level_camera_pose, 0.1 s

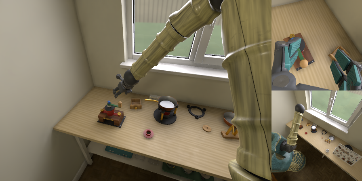R -100 508 677, -34 80 50, 84 3 54, 80. Base. Camera 782, 0 59 81, 100 0 0
R475627419466580550584503554080 B500500500

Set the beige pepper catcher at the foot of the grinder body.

R479626426463582544579502562100
